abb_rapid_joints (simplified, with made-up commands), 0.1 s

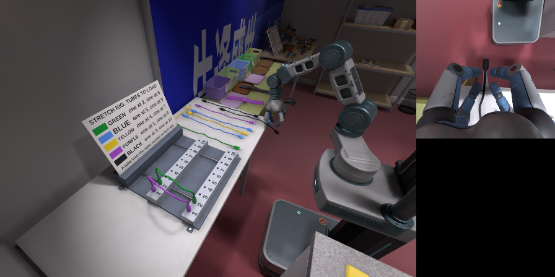R joints 78 -57 33 103 6 56 -70, 407 -307 835, -21 2 -98, 71 69 -14, 33, tips 0 -26 158, 26 0 157, 0 26 157, -26 0 158. Torso joints 560. Base. Camera 384 711 1515, 31 -69 -66, -91 -42 1
MoveAbsJ [78.0,-57.1,33.0,103.2,6.2,55.6,-69.5], v10, fine, tool0;
g_MoveTo 33.0;
Set_thumb [0.0,-26.2,157.8];
Set_index [25.9,0.0,157.4];
Set_middle [0.0,25.8,157.2];
Set_ring [-26.5,0.0,157.7];
Set_torso [559.7];
Set_base [0.0,0.0,0.0];

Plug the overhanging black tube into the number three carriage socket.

MoveAbsJ [76.7,-56.0,33.8,102.1,7.1,57.1,-67.0], v60, fine, tool0;
g_MoveTo 33.1;
Set_thumb [0.0,-25.7,157.6];
Set_index [26.0,0.0,157.5];
Set_middle [0.0,26.2,157.4];
Set_ring [-26.7,0.0,157.8];
